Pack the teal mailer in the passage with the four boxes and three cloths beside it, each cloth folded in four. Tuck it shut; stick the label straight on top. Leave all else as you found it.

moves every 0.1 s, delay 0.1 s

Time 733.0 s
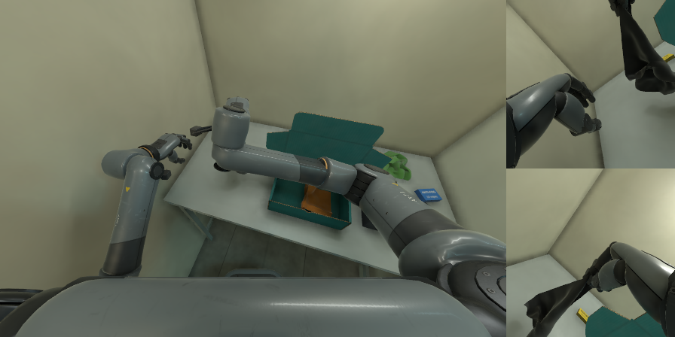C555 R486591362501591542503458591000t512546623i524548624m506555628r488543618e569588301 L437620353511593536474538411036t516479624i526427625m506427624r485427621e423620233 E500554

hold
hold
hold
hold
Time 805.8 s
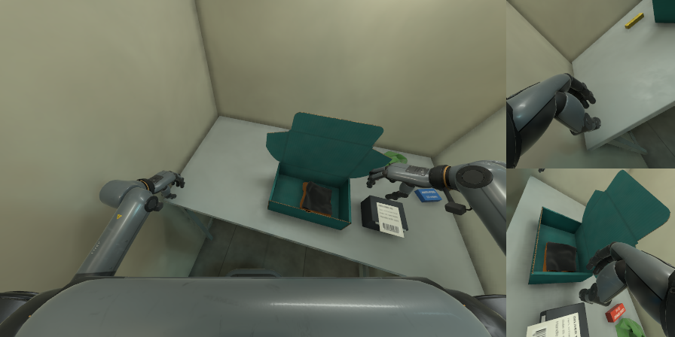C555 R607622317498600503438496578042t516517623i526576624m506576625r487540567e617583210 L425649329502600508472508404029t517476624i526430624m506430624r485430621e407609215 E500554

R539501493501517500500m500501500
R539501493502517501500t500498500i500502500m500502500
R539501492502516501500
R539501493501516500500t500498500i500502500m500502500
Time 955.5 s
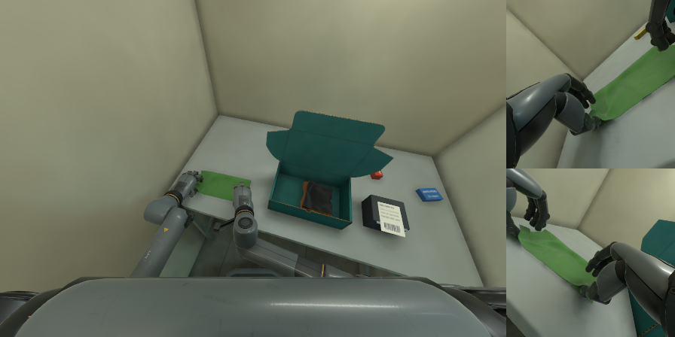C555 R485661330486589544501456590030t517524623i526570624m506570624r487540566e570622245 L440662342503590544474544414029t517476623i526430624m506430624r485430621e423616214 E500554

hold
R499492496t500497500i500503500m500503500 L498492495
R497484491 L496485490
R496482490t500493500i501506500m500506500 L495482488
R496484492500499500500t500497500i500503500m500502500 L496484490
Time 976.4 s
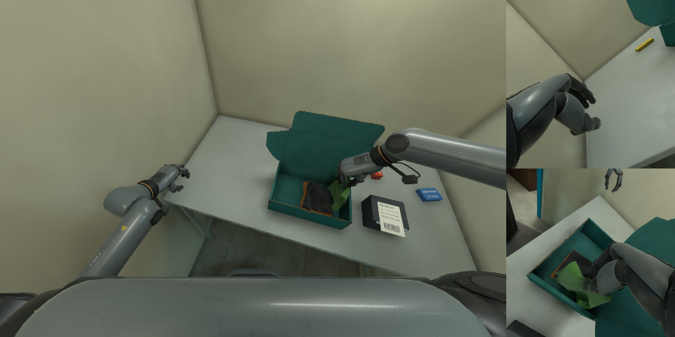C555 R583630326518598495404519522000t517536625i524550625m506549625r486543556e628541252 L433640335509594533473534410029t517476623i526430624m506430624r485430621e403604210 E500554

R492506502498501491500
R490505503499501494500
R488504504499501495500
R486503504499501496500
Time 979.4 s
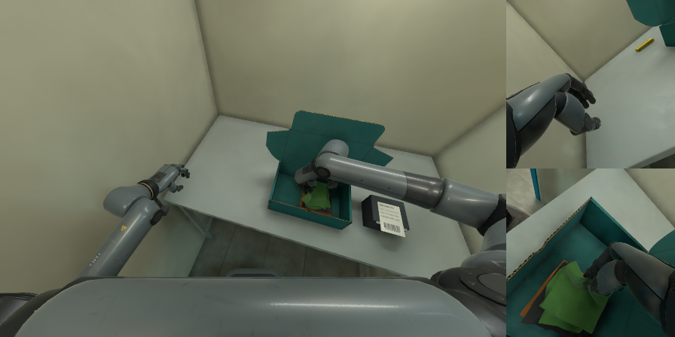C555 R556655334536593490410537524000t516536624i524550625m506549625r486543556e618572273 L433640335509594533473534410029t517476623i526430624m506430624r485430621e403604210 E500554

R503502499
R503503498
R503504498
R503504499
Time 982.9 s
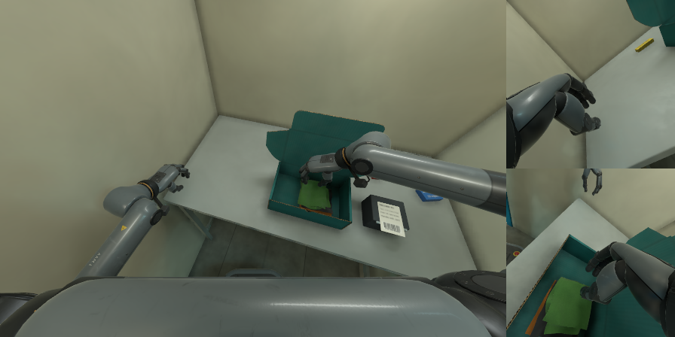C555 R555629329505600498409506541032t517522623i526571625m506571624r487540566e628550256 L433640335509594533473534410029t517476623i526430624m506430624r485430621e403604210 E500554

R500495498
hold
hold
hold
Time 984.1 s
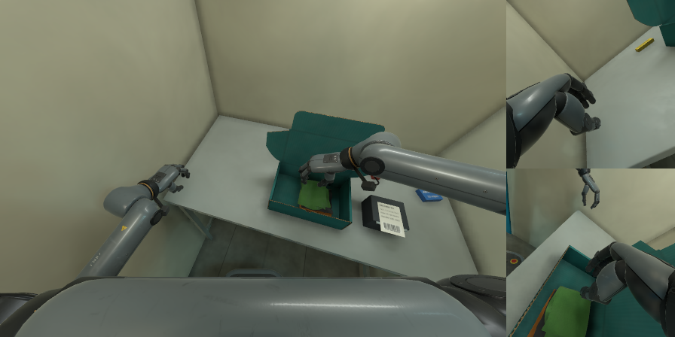C555 R551625325500600501406500534032t517522623i526571625m506571624r487540566e628551253 L433641335509594533473534410029t517476623i526430624m506430624r485430621e403604210 E500554

R498497492504488500500e498537486
R506496492504489500500e496540480
R514496492504491500500e494538476
R522497492504493500500e493534471
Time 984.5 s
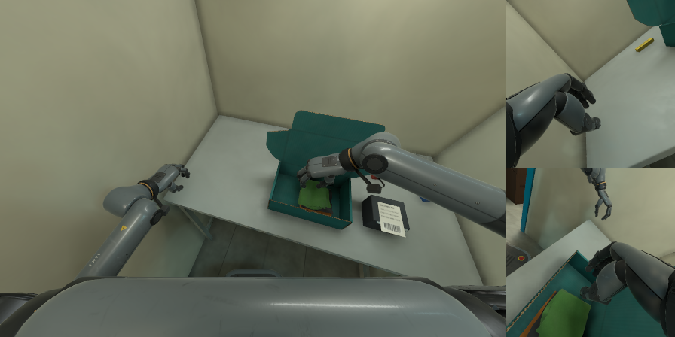C555 R550623322499600507401498517032t517522623i526571625m506571624r487540566e628566247 L433640335509594533473534410029t517476623i526430624m506430624r485430621e403604210 E500554

R528499490503495499500e491529470
R531500489502497498500e491524470
R530501488502499498500e491518472
R526501489501500498500e492513477
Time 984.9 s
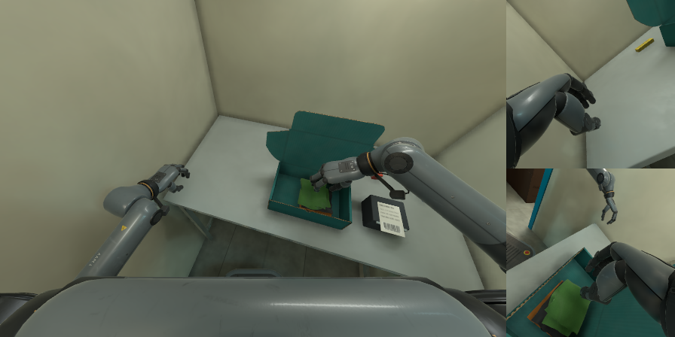C555 R562623319499599512400498509032t517522623i526571625m506571624r487540566e624579234 L433640335509594533473534410029t517476623i526430624m506430624r485430621e403604210 E500554

R520500491500500498500e494508484
R511500495
R504501499500500499500
hold
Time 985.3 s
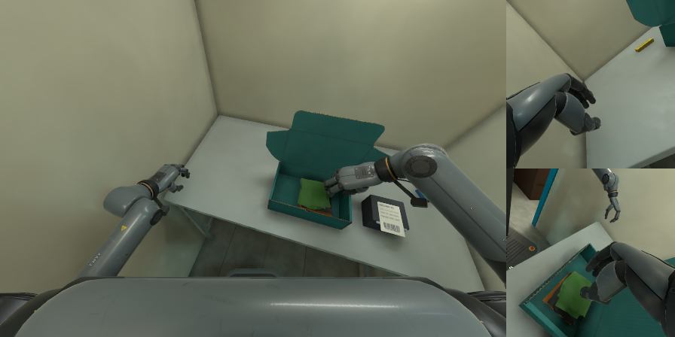C555 R570623315501599514400499508032t517522623i526571625m506571624r487540566e621583226 L433640335509594533473534410029t517476623i526430624m506430624r485430621e403604210 E500554

R499500500
hold
hold
hold
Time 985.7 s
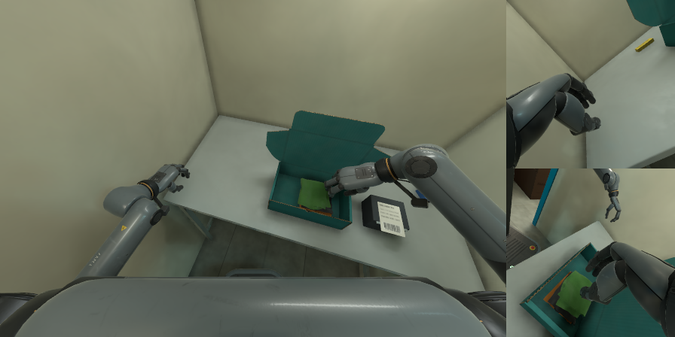C555 R571623315501599514400500509032t517522623i526571625m506571624r487540566e622583226 L433640335509594533473534410029t517476623i526430624m506430624r485430621e403604210 E500554

L500500501
L500500502 B498500500
L500500504 B496500500
L500500504 B495500500
L500499505 B494500499
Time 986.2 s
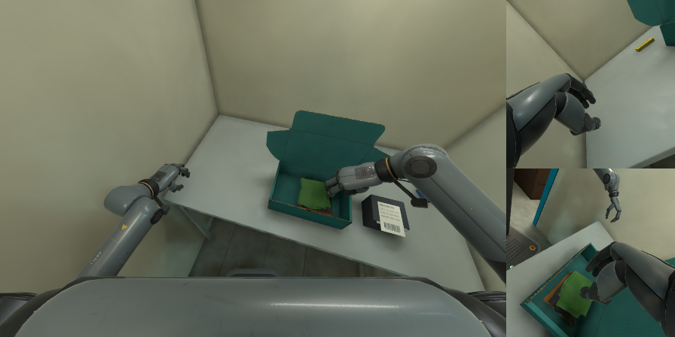C555 R571623315501599514400500509032t517522623i526571625m506571624r487540566e622582225 L433641335509594533473534410029t517476623i526430624m506430624r485430621e403604211 E500554

L500500509 B492500499
R501500500 L501500511 B490500499
L501500511 B489500499
L500499512 B488500498
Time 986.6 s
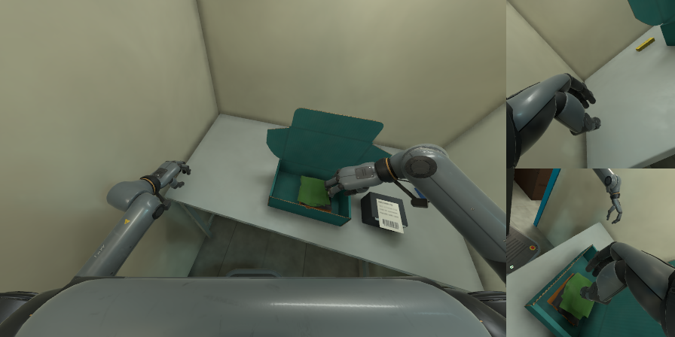C555 R571623315501599514400500509032t517522623i526571625m506571624r487540566e622582225 L433641339509594533473534410029t517476623i526430624m506430624r485430621e403606214 E500554

R500500499 L500500513 B487500498
L500500514 B485500498
L500499515 B485500499
L500499515 B484500499
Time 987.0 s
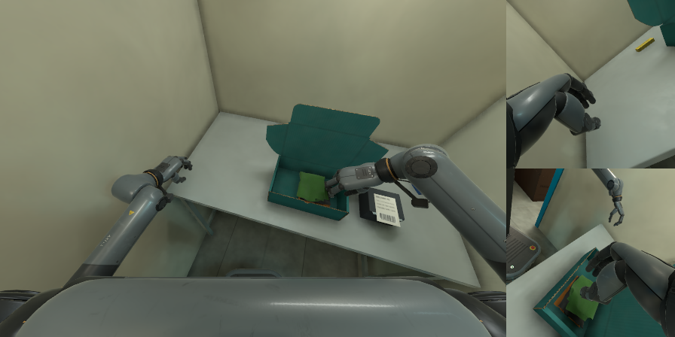C555 R571623315501599514400500509032t517522623i526571625m506571624r487540566e622582225 L433641345509594533473534410029t517476623i526430624m506430624r485430621e403607221 E500554

L499500516 B484500499
L499500516 B483500499
L500500516 B483500500
R499500500 L500499516 B484500500
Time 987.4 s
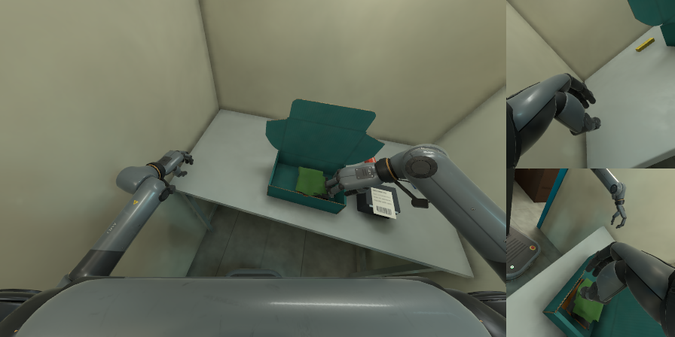C555 R571623315501599514400500509032t517522623i526571625m506571624r487540566e622582225 L432641352509594533473534410029t517476623i526430624m506430624r485430621e402608228 E500554

L499499516 B484500500
L499500516 B484500499
L500500515 B485500500
L501499514 B486500500
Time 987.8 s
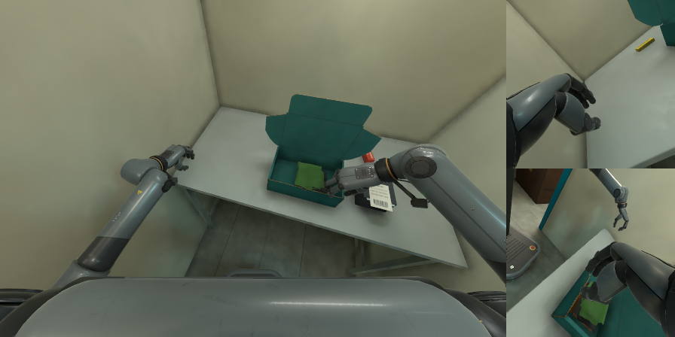C555 R571623315501599514400500509032t517522623i526571625m506571624r487540566e622583226 L432641359509594533473534410029t517476623i526430624m506430624r485430621e402609235 E500554

L500500513 B486500500
R500500501 L500500513 B487500500
L500500511 B489500500
L500500510 B490500500
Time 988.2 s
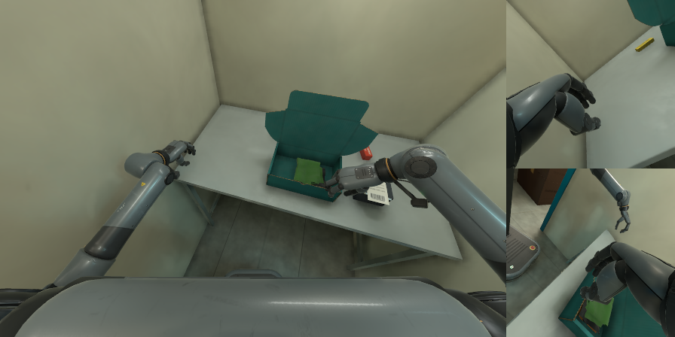C555 R571623315501599514400500509032t517522623i526571625m506571624r487540566e622583226 L432641365509594533473534410029t517476623i526430624m506430624r485430621e403609241 E500554

L500500509 B491500501
L500500507 B493500501
L499500505 B495500501
L499500504 B496500501
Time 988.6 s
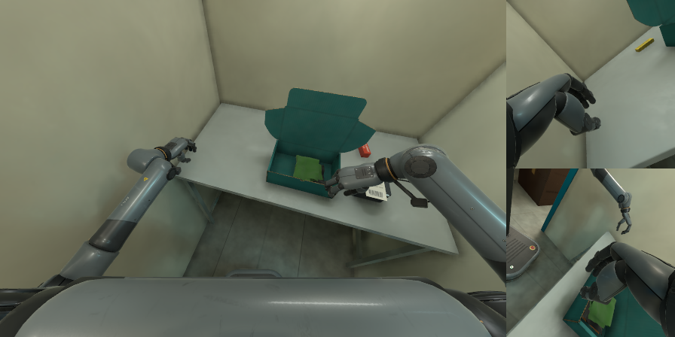C555 R571623315501599514400500509032t517522623i526571625m506571624r487540566e622583226 L432640369509594533473534410029t517476623i526430624m506430624r485430621e403609244 E500554

hold
L499500499
B500500500
L499500499500499500500 B500500499
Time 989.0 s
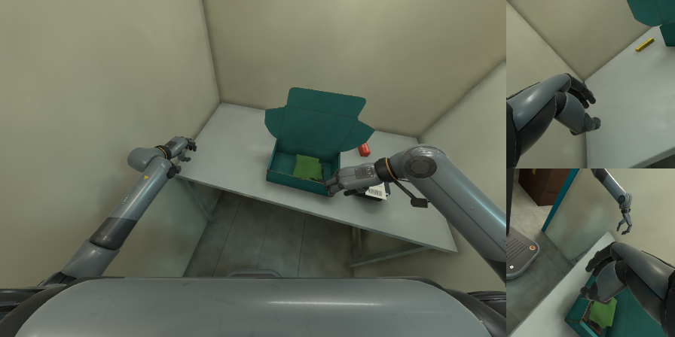C555 R571623315501599514400500509032t517522623i526571625m506571624r487540566e622583226 L432640369509594533473534410029t517476623i526430624m506430624r485430621e403609245 E500554

R501500499 L499500499 B500500497
R502500498 L498500498 B500500495
R503500498500501500500 B500500493
R503499498 L497499498 B500500492
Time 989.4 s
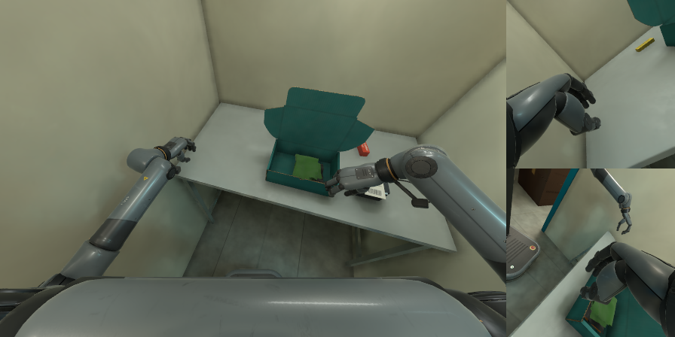C555 R571623315501599514400500509032t517522623i526571625m506571624r487540566e622582225 L431641369509594533474534410029t517476623i526430624m506430624r485430621e403609244 E500554

R502499498 L495499498500499500500 B500500491
L492500497500498500500 B500500491
R501500499 L491500496500498500500 B500500490
R502500499500501500500 L490500495500498500500 B500500489
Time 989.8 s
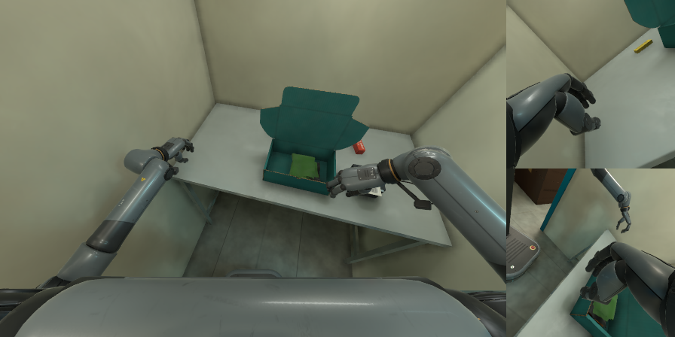C555 R572623314501599514400500509032t517522623i526571625m506571624r487540566e621582224 L429640368508594533475534409029t517476623i526430624m506430624r485430621e402609243 E500554

R502500498 L490500494500498500500 B500500487
R502500498 L489500494500498500500 B500500486
L488500494500498500500 B500500485
R501500499500501500500 L487500493500497500500 B500500485
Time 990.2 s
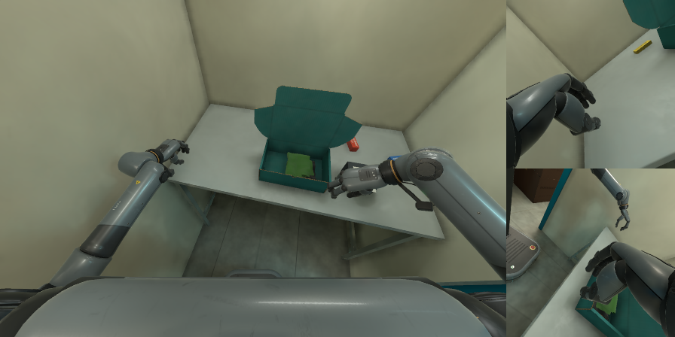C555 R573623313501599514401500510032t517522623i526571625m506571624r487540566e621582223 L425640366507594534478534409029t517476623i526430624m506430624r485430621e401608240 E500554

R501500499 L486500492500497500500 B500500484
R502500499 L484500491500497500500 B500500483
R502500499 L484500491500497500500 B500500481
R502500499 L484500490500497500500 B500500481
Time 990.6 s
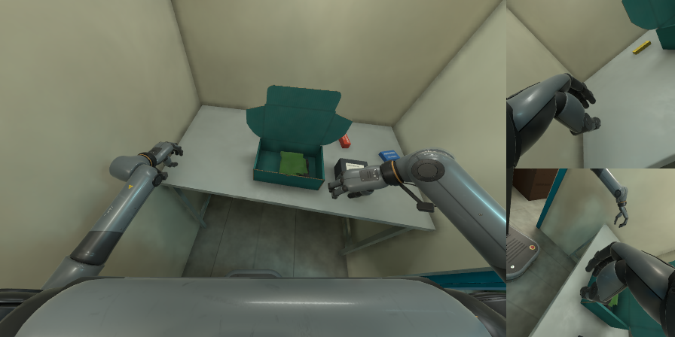C555 R573623313501599514401500511032t517522623i526571625m506571624r487540566e621582222 L419640362506594534482534408029t517476623i526430624m506430624r485430621e400608235 E500554

R501500499 L484500490500496500500 B500500480
R501500499500501500500 L482500488500496500500 B500500480
R501500499 L481500488500496500500 B500500479
L480500487500496500500 B500500478
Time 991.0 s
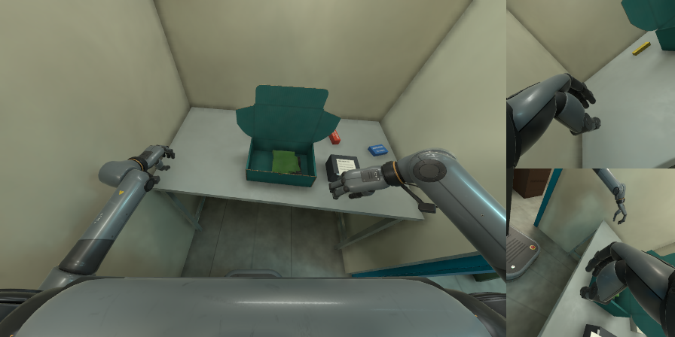C555 R574623313502599514401500512032t517522623i526571625m506571624r487540566e621582221 L411640357504594534487535407029t517476623i526430624m506430624r485430621e399606230 E500554

R501500499 L481501486500496500500 B500500477
R501500499 L481500486500496500500 B500500477
L480500485500495500500 B500500477
L479500484500495500500 B500500477
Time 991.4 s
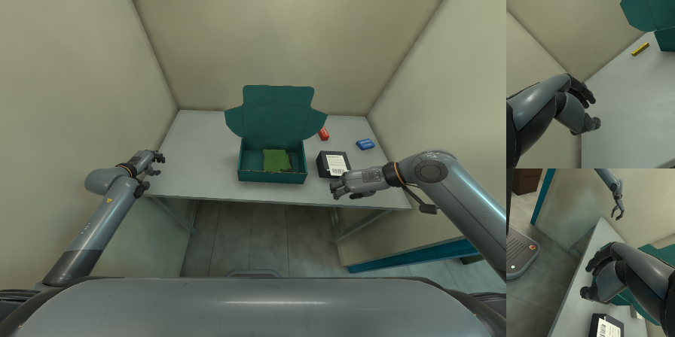C555 R574623312501599514401500512032t517522623i526571625m506571624r487540566e621582221 L403640351502594535493535407029t517476623i526430624m506430624r485430621e399605223 E500554

R501500499 L479500483499495500500 B500500476
L479500483499496500500 B500500476
R501500499 L479500483500496500500 B500500475
R501500499500501500500 L480500482500495500500 B500500475
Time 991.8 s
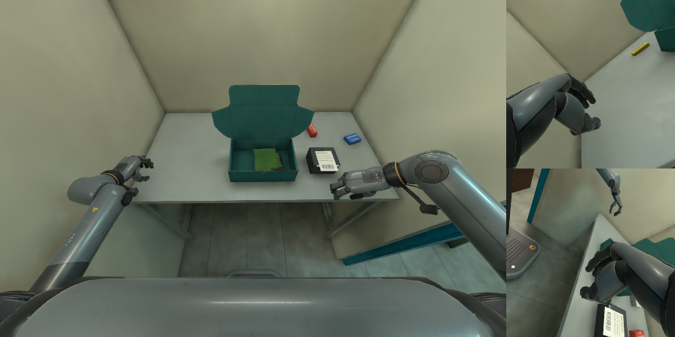C555 R574623312502599514401500512032t517522623i526571625m506571624r487540566e621582221 L394640344500594534499534406029t517476623i526430624m506430624r485430621e398602216 E500554

L481501481500495500500 B500500475
L480500480500495500500 B499500475
L480500480500495500500 B499500475
L480500479500495500500 B500500474
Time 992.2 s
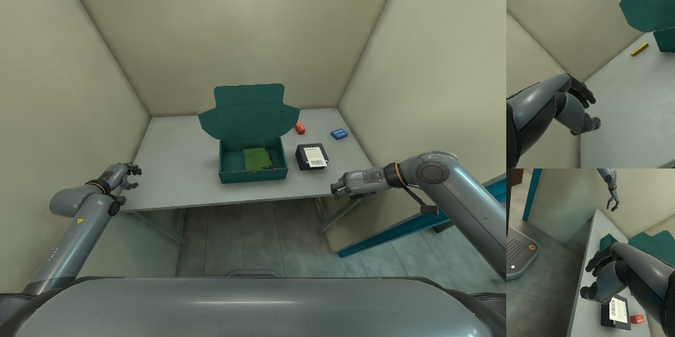C555 R575623312502599514401500513032t517522623i526571625m506571624r487540566e620582220 L385640336497594534506534406029t517476623i526430624m506430624r485430621e399600209 E500554

L480500479500495501500 B500500474
L481500480500495501500 B500500475
L482501479500495500500 B500500476
L482500477500495500500 B500500476
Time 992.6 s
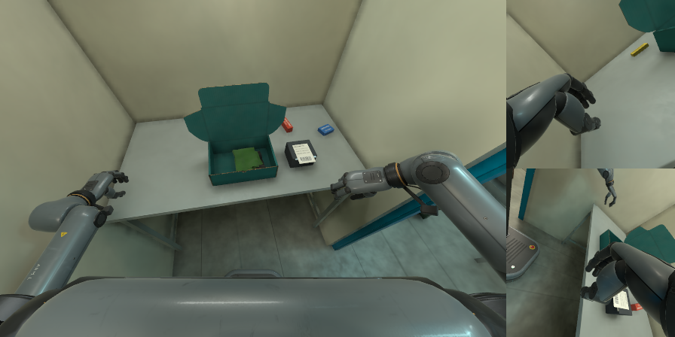C555 R575623312502599514401500513032t517522623i526571625m506571624r487540566e620582220 L376640327494594534513535407029t517476623i526430624m506430624r485430621e401597201 E500554

L482500477500495500500 B500500476
L483500478500495500500 B500500476
R499500501 L484501479499495500500 B500500476
L485501479499495500500 B500500477
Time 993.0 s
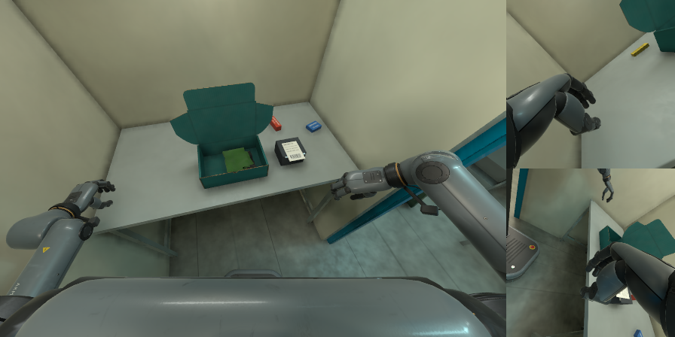C555 R575623312502599514401500513032t517522623i526571625m506571624r487540566e620582220 L369640317492594534520535408029t517476623i526430624m506430624r485430621e403593194 E500554

L485500478500495500500 B500500477
R499500500500499500500 L485500478500495500500 B500500478
L486500478500495500500 B500500479
R499500501 L487500478500496500500 B500500480
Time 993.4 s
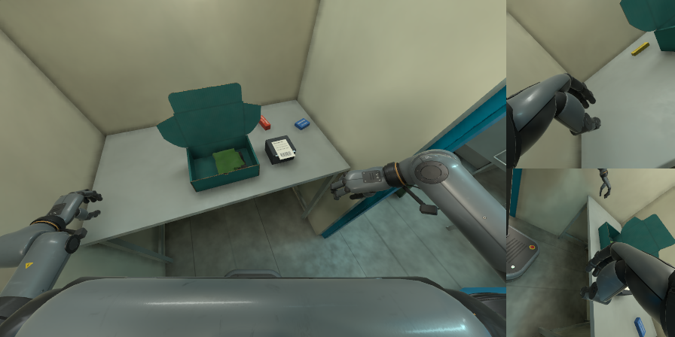C555 R574623312502599514401500512032t517522623i526571625m506571624r487540566e621582221 L362640307489594533527534410029t517476623i526430624m506430624r485430621e406590188 E500554

R499500502 L487500479500496500500 B500500480
L489500480500496500500 B500500481
L489500481500496500500 B500500482
R499500501 L490500481500496500500 B500500483
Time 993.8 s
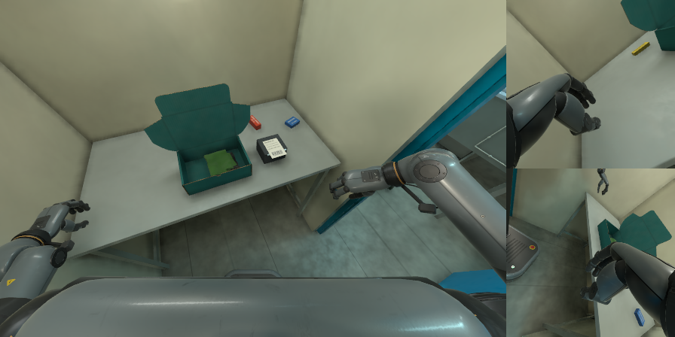C555 R574623312502599514401500512032t517522623i526571625m506571624r487540566e621582221 L357640298487594532532535412029t517476623i526430624m506430624r485430621e409587183 E500554

R498500501500499500500 L491500481500496500500 B500500483
L491500482500496500500 B500500484
R499500501 L492500483500497500500 B500500485
R498500501 L492501484500497500500 B500500486
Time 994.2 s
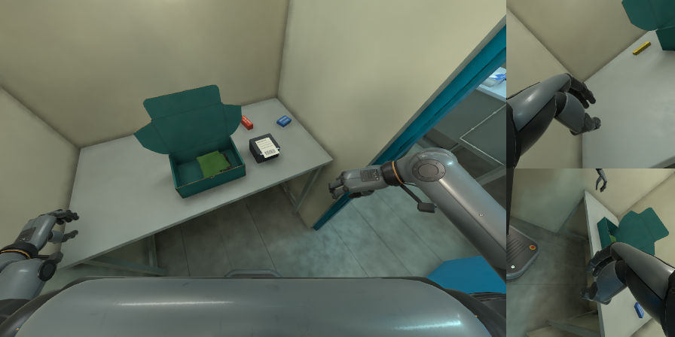C555 R573623313501599514401500511032t517522623i526571625m506571624r487540566e621582222 L353640290486594532537535414029t517476623i526430624m506430624r485430621e412584179 E500554

R498499501 L493500485500497500500 B500500487
R498499501500499500500 L494500485500497500500 B500500489
R498500502 L494500486500497500500 B500500490
L495500487 B500500491
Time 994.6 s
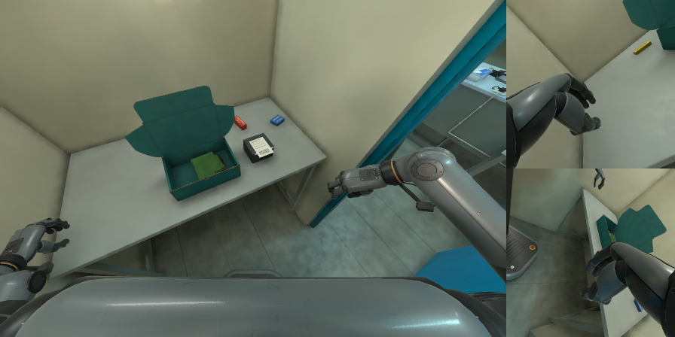C555 R573623313501599514401500511032t517522623i526571625m506571624r487540566e621582223 L350640283484594531541535416029t517476623i526430624m506430624r485430621e414581176 E500554

R499500501 L496500490500498500500 B500500492
R498500501 L496500490499498500500 B500500493
R498500501500499500500 L496500491 B500500494
R498500501 L497500493500499500500 B500500495
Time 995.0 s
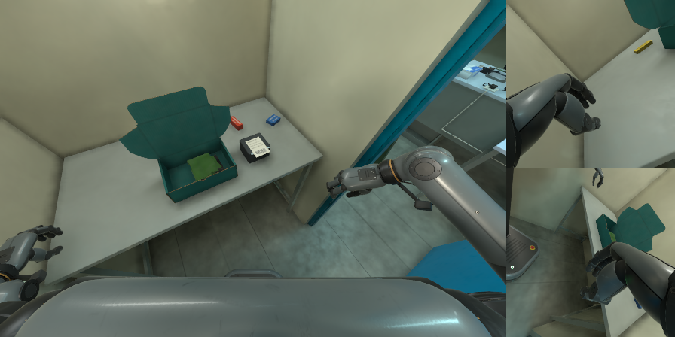C555 R572623314501599514401500510032t517522623i526571625m506571624r487540566e621583224 L348640278483594530544534417029t517476623i526430624m506430624r485430621e416579174 E500554

R499500501 L498500494500498500500 B500500496
R499500502 L498500495
R498500502500499500500 L498500496
L499500498
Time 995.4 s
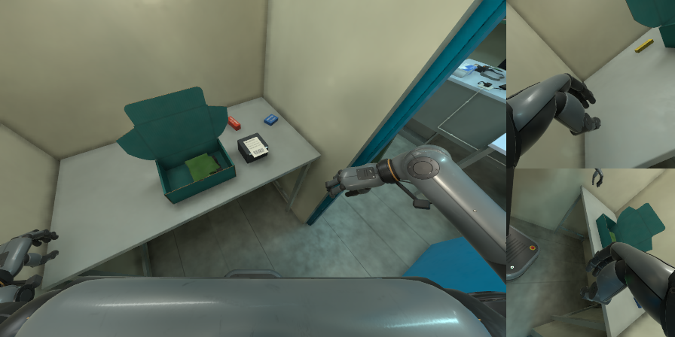C555 R571623314501599514400500509032t517522623i526571625m506571624r487540566e621583225 L346640275483594530546534418029t517476623i526430624m506430624r485430621e417578173 E500554

R498499501 L500500499
R498500501 L501500499 B502500503
R498500502500499500500 L501500498 B504500504
R498500503 L501500498 B504500506
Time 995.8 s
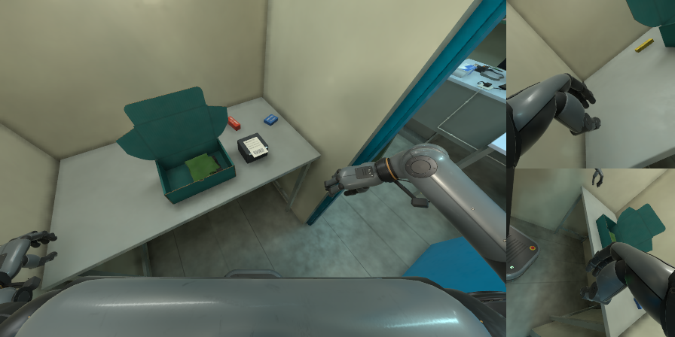C555 R571623315501599514400500508032t517522623i526571625m506571624r487540566e622583226 L346640275483594530546534418029t517476623i526430624m506430624r485430621e417577173 E500554

R498500503 L501500498 B505500507
R498500501 L501500498500501500500 B506500508
R498500500 L502500498 B507500508
R498500501500499500500 L502501500500501500500 B508500509
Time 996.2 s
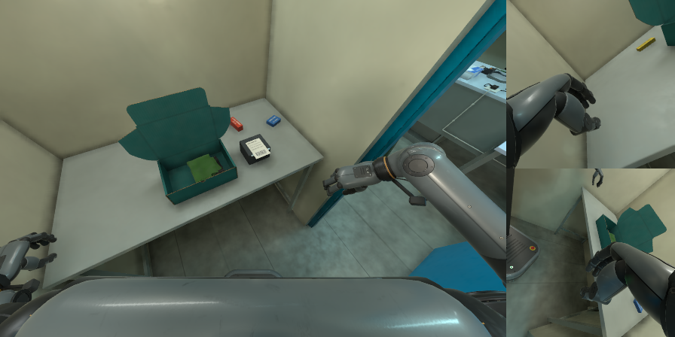C555 R570623316501599514400500508032t517522623i526571625m506571624r487540566e622583227 L347640274483594530545534418029t517476623i526430624m506430624r485430621e417576172 E500554

L503500500500502500500 B509500510
R499500502 L503500500500502500500 B509500511
L504500500500502500500 B510500512
R499500500 L504500500500502500500e502500499 B511500512
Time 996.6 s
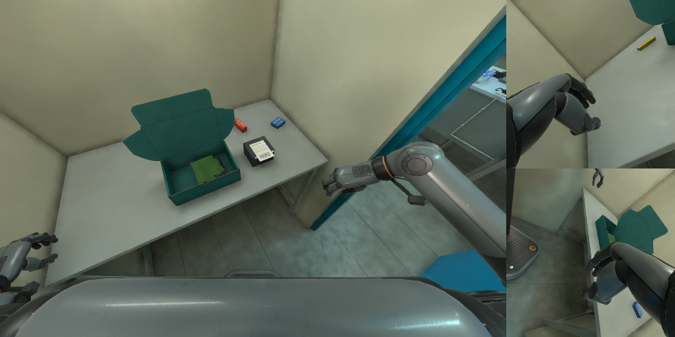C555 R569623316501599514400500507032t517522623i526571625m506571624r487540566e622583228 L348640273483594530543534417029t517476623i526430624m506430624r485430621e416574172 E500554

R499500501 L504500500500502500500e504503499 B512500513
R498500501500499500500 L505500501500502500500e504503499 B513500514
R498500502 L505500500500503500500e503501499 B513500515
L505500500500503500500e503500499 B514500516
